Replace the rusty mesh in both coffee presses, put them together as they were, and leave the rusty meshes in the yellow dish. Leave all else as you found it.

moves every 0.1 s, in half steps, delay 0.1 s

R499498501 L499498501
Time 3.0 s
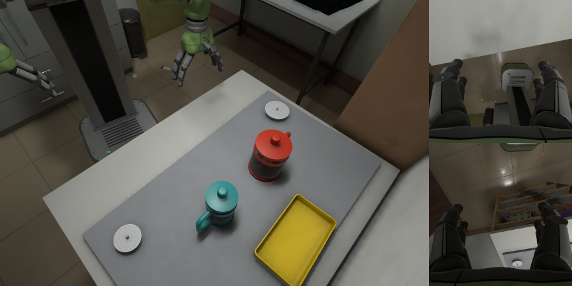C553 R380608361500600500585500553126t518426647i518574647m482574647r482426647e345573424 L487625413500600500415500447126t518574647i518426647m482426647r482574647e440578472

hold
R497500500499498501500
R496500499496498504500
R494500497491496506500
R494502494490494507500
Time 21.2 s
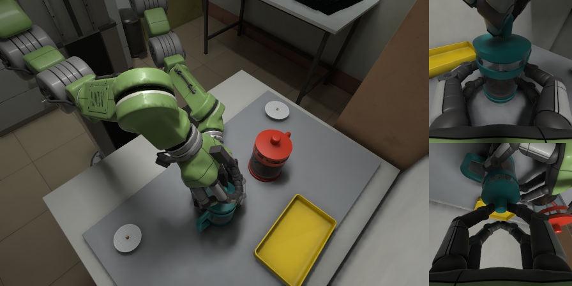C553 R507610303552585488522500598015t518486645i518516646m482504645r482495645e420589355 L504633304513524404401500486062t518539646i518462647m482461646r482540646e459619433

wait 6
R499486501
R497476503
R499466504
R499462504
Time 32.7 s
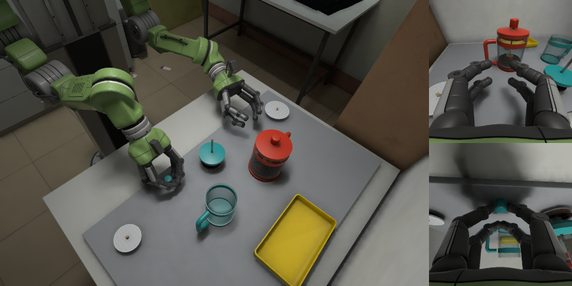C553 R474637321540585466564500577016t518485646i518516646m482505645r482495645e390613382 L525625367553524418416500446030t518523647i518477647m482477647r482523647e436621470

hold
L499500501
hold
R500500500
hold
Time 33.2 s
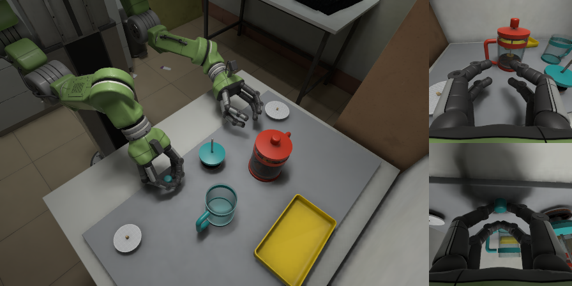C553 R474637321540585466564500577016t518485646i518516646m482505645r482495645e390613382 L525625367553524419416500445030t518523647i518477647m482477647r482523647e436620470

R500500500
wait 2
Rt500512495i500482493m500484492r500516492
R499500501499500499500t500504499i500494498m500494498r500506498
Rt500499500i500501500m500501500r500499500
Rt500499500i500501500
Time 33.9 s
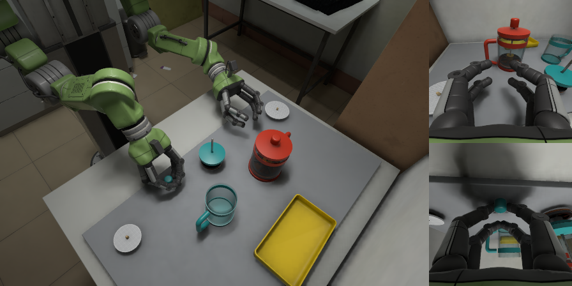C553 R474637321541585466564500577016t518484646i518516646m482506646r482494646e390613382 L525625367553524419416500445030t518523647i518477647m482477647r482523647e436620470

Rt500498500i500502500m500501500r500499500
R499498501t500498500i500502500m500502500r500498500
R499484501t500494500i500506500m500507500r500493500
R499466501500504500500t500492500i500509500m500514500r500486500e514494492 Le500498500
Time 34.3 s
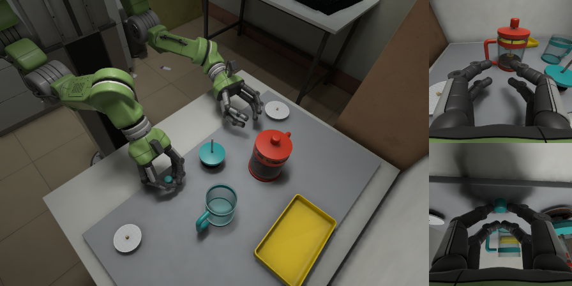C553 R474635321541585466564500577024t518480647i518520646m482509646r482491646e390613382 L525626367553524419416500445030t518523647i518477647m482477647r482523647e436621470

R501448501504518504500t500495500i500505500
R508438503508538509500t501500500i500501500
R514444503515564513500t500503500i500498500
R518458505521584513500t500502500m500502500r500498500
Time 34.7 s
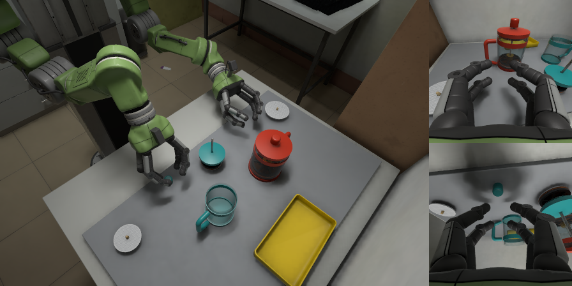C553 R475624321525589463583500555032t519477647i518524646m482521646r482479646e400604378 L525625367553524419416500445030t518523647i518477647m482477647r482523647e436620470

R521464507527596510500
R522466509530602505500i500499500
R522466512531604498500
R522468515533606494500e553398463 Le500502500
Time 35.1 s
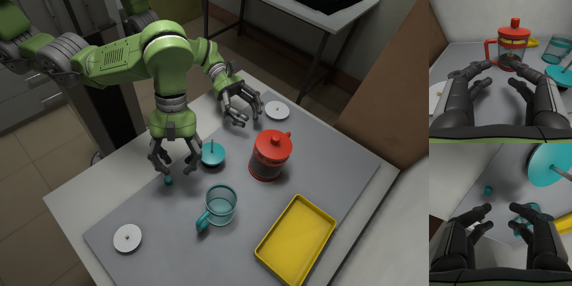C553 R479618323499596472600499493030t518477647i518523646m482522646r482478646e414587373 L525626367553524419416500445030t518523647i518477647m482477647r482523647e436620470

R531468520530606488500e546426464 Le501504499
R542468529526604483500e539456471
R553476543519578485500e534480489
R563486556510548487500e532492508
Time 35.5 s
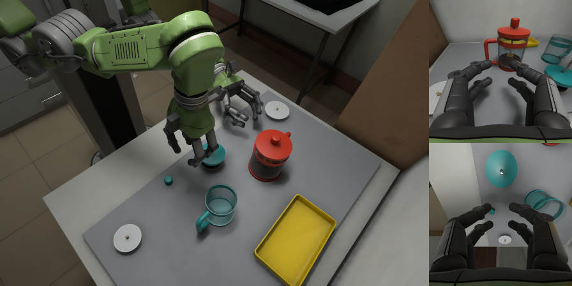C553 R488611329496600497567500426029t518477647i518523646m482522646r482478646e424570366 L525626367553524419416500445030t518523647i518477647m482477647r482523647e436621470

R556502555504524493500e529502513
R539516543e524514513 Le501502499
R521540524e511530509 Le501498499
R506558509e500540506 Le501496499
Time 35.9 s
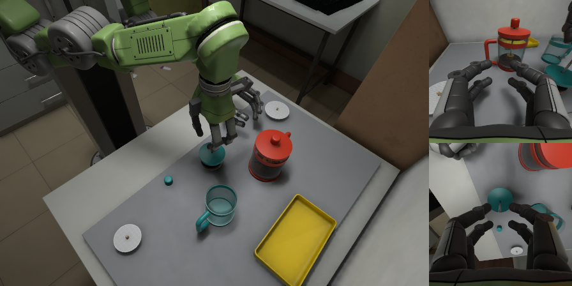C553 R499613339499600500554500416029t518477647i518523646m482522646r482478646e430570368 L525625367553524419416500445030t518523647i518477647m482477647r482523647e436621470

R497558500
R496544499
R497524500
hold
